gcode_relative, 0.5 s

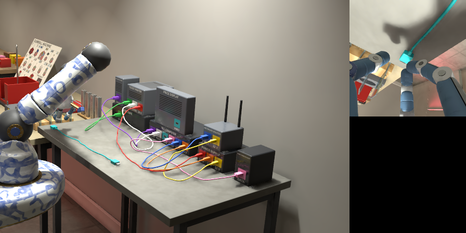R 371 380 55, 1 48 -88, -100 -2 -2, 18, tips 0 -38 146, 6 3 146, -7 2 145. Base. Camera -424 -1419 653, 59 75 -28, 80 -60 6

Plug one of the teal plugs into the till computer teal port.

G91 G1 X-15.2 Y20.2 Z-22.1 A-0.2 B-0.1 C5.3 S14.7
